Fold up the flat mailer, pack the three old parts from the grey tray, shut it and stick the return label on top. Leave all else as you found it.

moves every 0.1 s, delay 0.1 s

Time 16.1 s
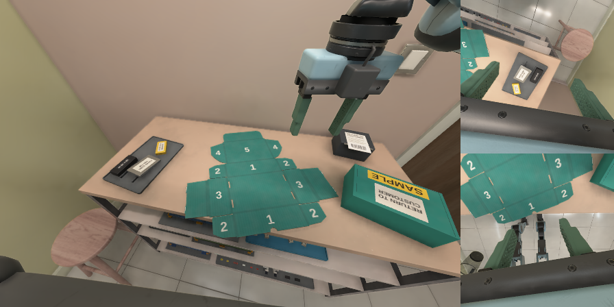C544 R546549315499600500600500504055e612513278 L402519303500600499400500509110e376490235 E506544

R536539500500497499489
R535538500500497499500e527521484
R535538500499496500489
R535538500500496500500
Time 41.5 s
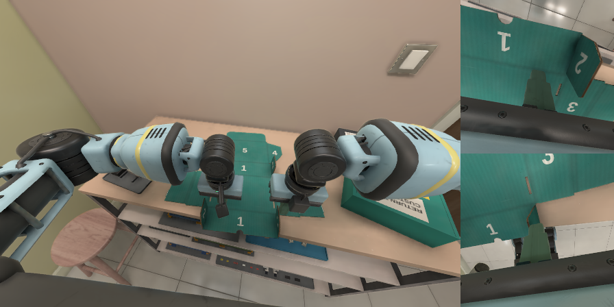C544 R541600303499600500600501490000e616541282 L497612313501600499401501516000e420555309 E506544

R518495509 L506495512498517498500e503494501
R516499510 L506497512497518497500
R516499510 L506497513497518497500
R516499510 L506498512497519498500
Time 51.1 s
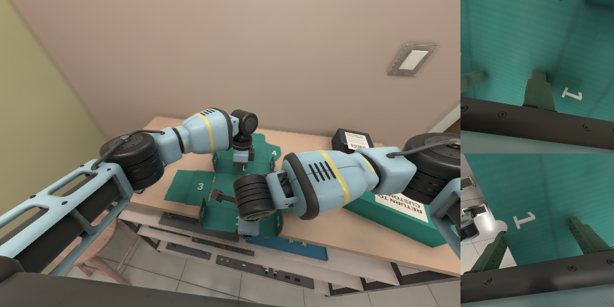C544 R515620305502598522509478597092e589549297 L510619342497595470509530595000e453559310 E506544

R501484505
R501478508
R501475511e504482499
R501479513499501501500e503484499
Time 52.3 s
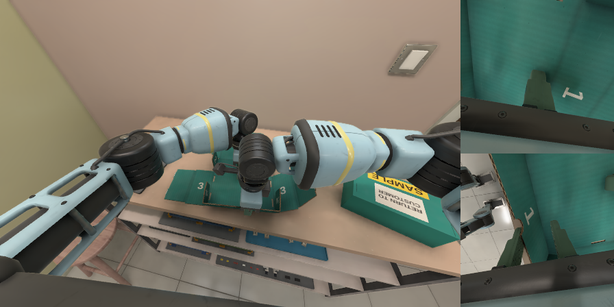C544 R515611310500600502510498600034e591545296 L510619343498596471509530595000e453558310 E506544

R501522502498501500500
R501514502
hold
R500501501500500500500
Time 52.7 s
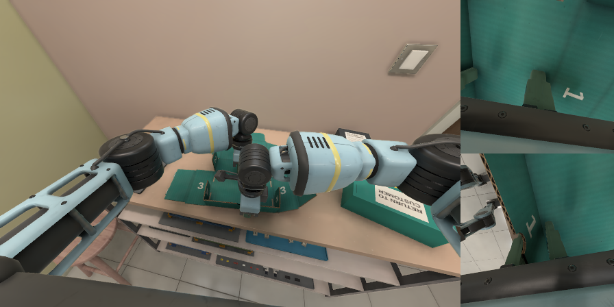C544 R516618310500600500510500599025e591549296 L510619342498595470509530595000e453558310 E506544

R500500501500500500475
hold
hold
hold
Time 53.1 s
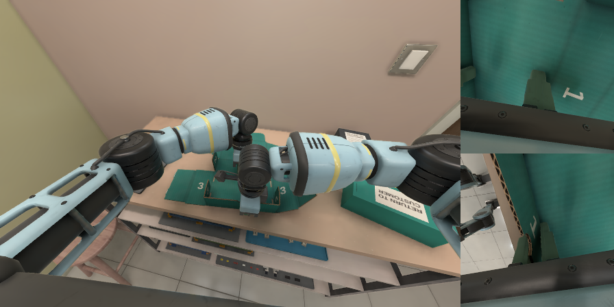C544 R516618311500600501510499599003e591549296 L511619342498595470509530595000e453558310 E506544

L500503500500500500500
L499494503503500500500
L496483509506501499526
L491472517509501499500
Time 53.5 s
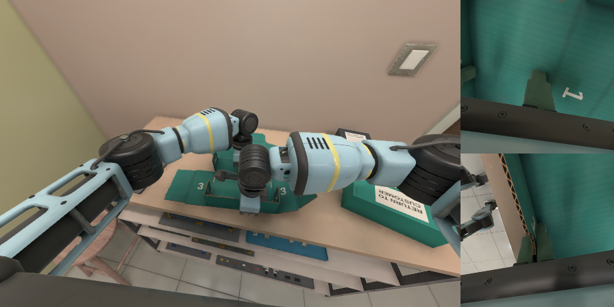C544 R515618310500600501510499599002e591549296 L510617343497596473509528596000e451557310 E506544

L485466521512500499540e478476505
L479467524513500498538e471476504
L473471525513500498540
L468478523511500499535
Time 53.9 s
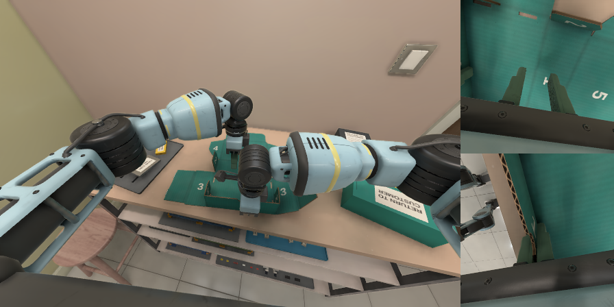C544 R516618310500600501510499599002e591549296 L503604353499600490510510599049e440548312 E506544

L465485518508500499532
L468494511
L475500505501500500500
L487502501
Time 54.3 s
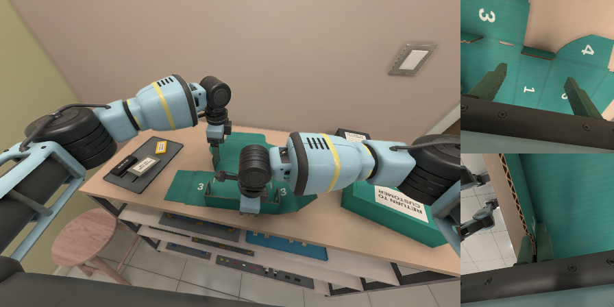C544 R516618310500600501510499599002e591549296 L489599359501600500510500599088e428546311 E506544

hold
hold
L501509501
L501518501
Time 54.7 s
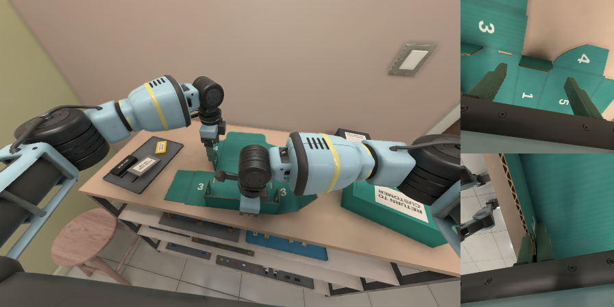C544 R515618310500600501510499599002e591549296 L487599359500600500510500599088e427547311 E506544

L501524501e502508500
L500524501
L500522501
L500518500500500500472
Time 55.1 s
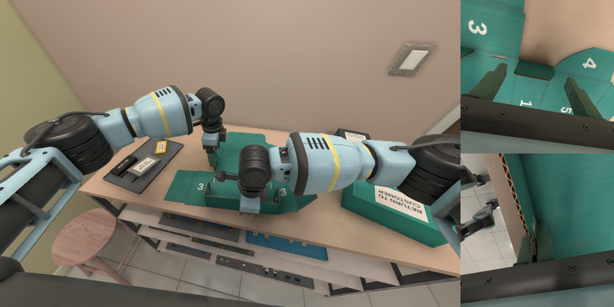C544 R516618310500600501510499599002e591549296 L487609359500600500510500600088e427551311 E506544

L500510500
L500504500
hold
hold
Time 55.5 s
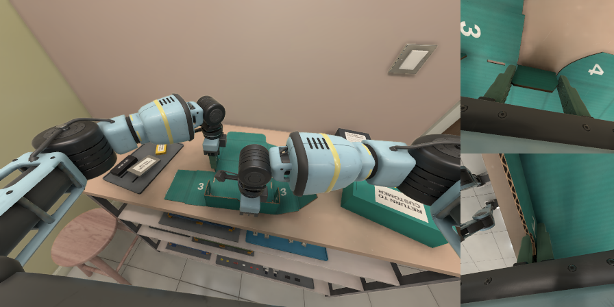C544 R516618310500600501511499599002e591549296 L487613359500600500510500599063e428552311 E506544

hold
L500500500502500500500
L500498498508500499500
L499497496514500498500
L499496494518500498500
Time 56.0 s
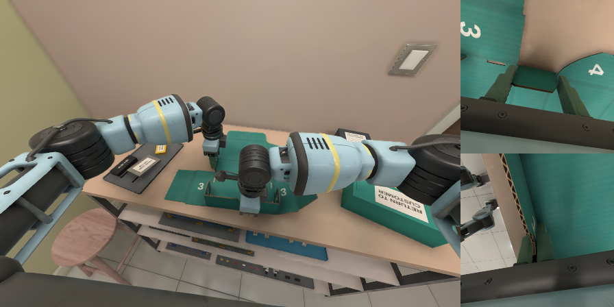C544 R515618310500600501510499599002e591549296 L487612359501600508510492599063e422552310 E506544

L500494494519500497500
L500495493519501497500
L500496492519501497500e480498494
L499497491519500498500
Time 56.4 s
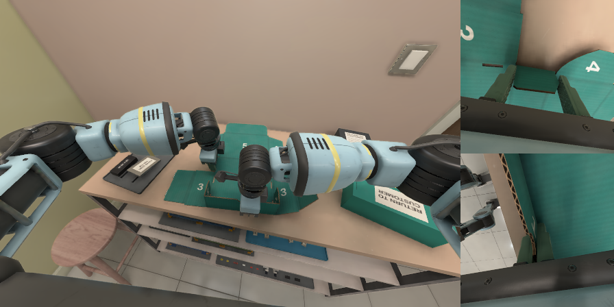C544 R516618310500600500510500600002e591549296 L487610356504593536510464593063e413551307 E506544

L499497491519500498500
L500498492518500498500
L500499492514501498500
L499499489500501499500
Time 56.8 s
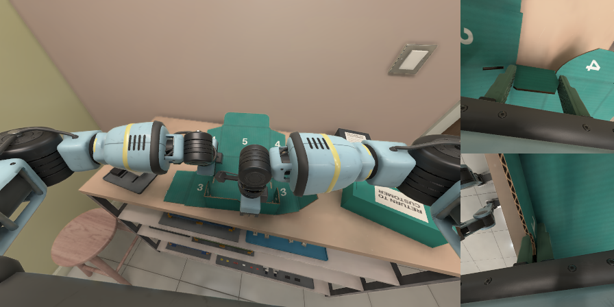C544 R516618310500600500509500600002e591549296 L486609353506579560508439579063e408554305 E506544

L499499487486500502512
L499498487478500503500
L500497486475501503516
L498493489475500503500
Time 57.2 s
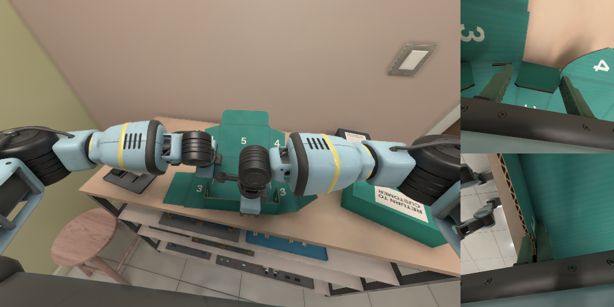C544 R515618309500600500508500600003e591549296 L486608349505590544509456589081e409550306 E506544

L499493490475500504497e514489506
L499493490475501504500
L499494487476501503500
L498496481482500502500
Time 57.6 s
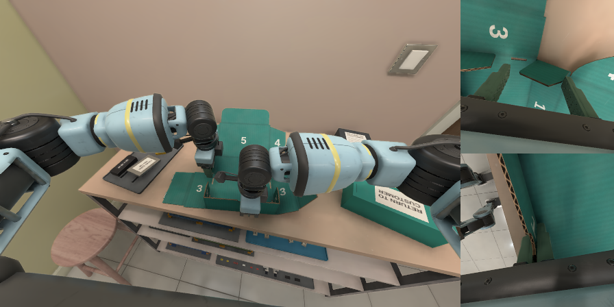C544 R515618309500600500508500600003e591549296 L485603345501599511510489599079e415546308 E506544

L497501476489500501500
L497507474494500501500
L496512476
L497514482498500501500
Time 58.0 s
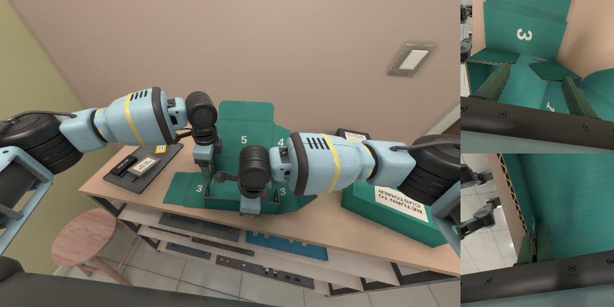C544 R515618310500600500508500600002e591549296 L485601337501600500510500600078e413547308 E506544

L498515489500500500485
L498514495
hold
hold
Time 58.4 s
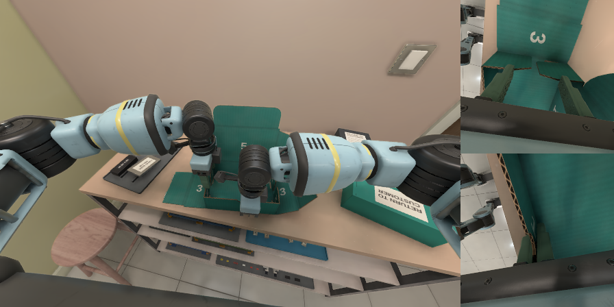C544 R515618310500600499509501600003e591549296 L485603332502600502510498599063e411548307 E506544

hold
hold
R501500503501502500523
hold
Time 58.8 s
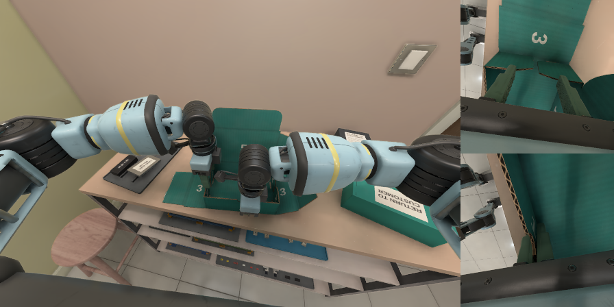C544 R515618310500600499509501600003e591549296 L485603332501600501510499599063e411548307 E506544

hold
hold
hold
hold
R501493501
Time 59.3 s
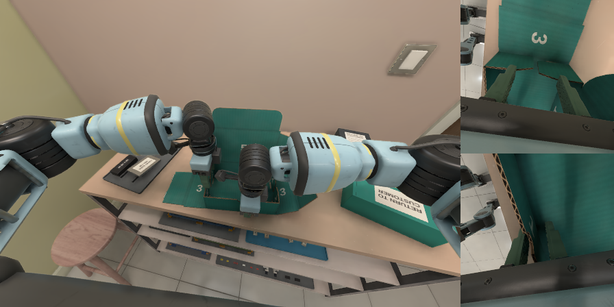C544 R516618310500600500510500599026e591549296 L485603332501600501510499599063e411548307 E506544

R502480500500499500500
R503468500e504479499
R503461499500498500500e505475498
R506461500499503500500e509477496
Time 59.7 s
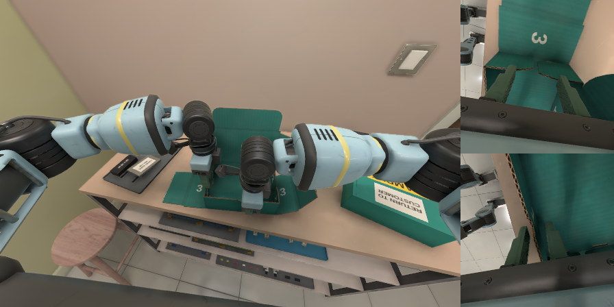C544 R517608310500600501509499600026e593542296 L485603332501600501510499599063e411548307 E506544

R511467501499512501500
R515476502499521502494
R519484504499528503500
R521489505498533504500
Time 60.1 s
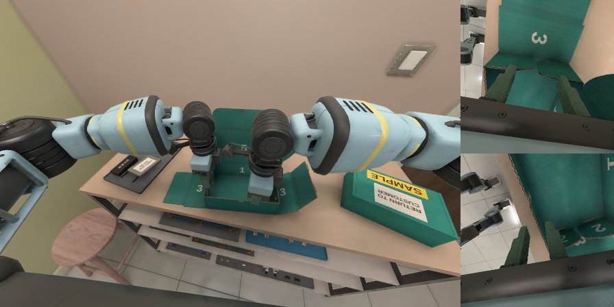C544 R522595310498600500531501595019e600537293 L485604332501600501510498599063e411548307 E506544

R521490505498534504500e524495487
R521490505499534503500e521492487
R521490506499535503500
R522491506498535503500
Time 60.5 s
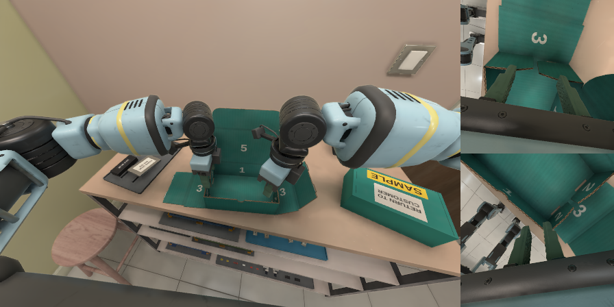C544 R531590312492600501573505568020e610534287 L485603332501600501510498599063e411548307 E506544

R522490506498534504500
R523490506499534504500
R525490507499534504500e522496481
R531493509500530506500e527498475
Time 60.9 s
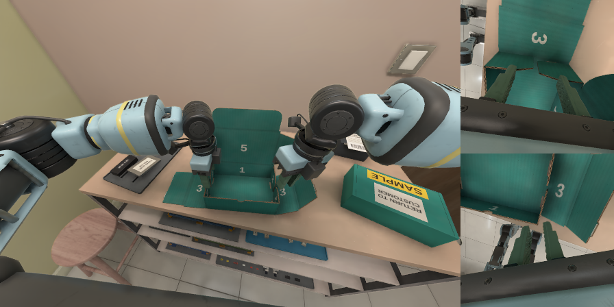C544 R541585314487599504597512522020e620533279 L485603332501600501510498599063e411548307 E506544

R540496513502524509500e534505466
R546500516504516512500e537513459
R548502518505508513500e534516457
R544511520506503512500e527517461
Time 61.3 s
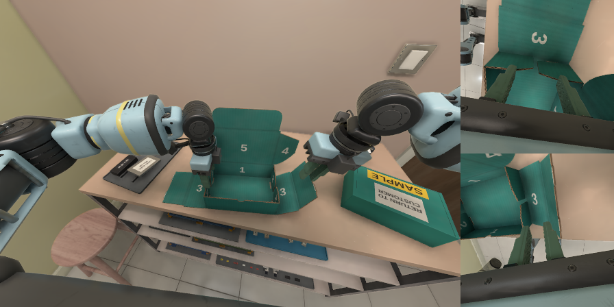C544 R558583319475596513596526492020e635537263 L485603332501600501510498599063e411548307 E506544

R536522522508502511500e518518470
R524528521508502509500e512517478
R512529517506501506500e505514490
R504520512504501504500
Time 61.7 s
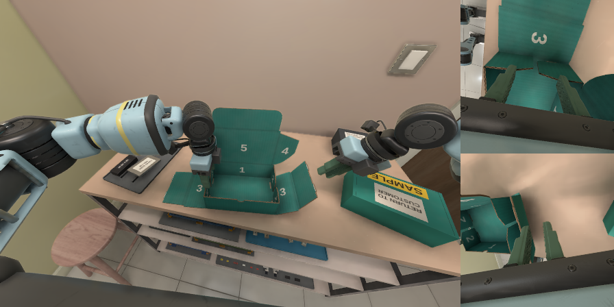C544 R572593328461589523591542493020e640545254 L485604333501600501510498599063e411548307 E506544

R501511506
hold
hold
hold
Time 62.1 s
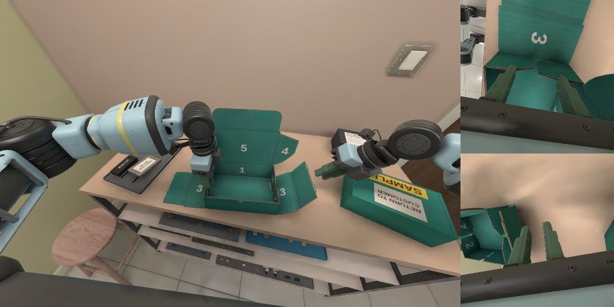C544 R572597330459587526589544493020e640546253 L485604333501600501510498599063e411548307 E506544

hold
hold
R499501502
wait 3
R493512504501500500500
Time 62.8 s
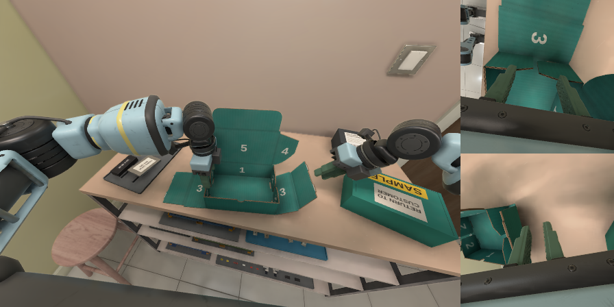C544 R572597330459587526589544493020e640546254 L485604333501600501510498599063e411548307 E506544

R485524508502501501503
R479531510502501502500
R476529511503502502500
R474508509507504502500
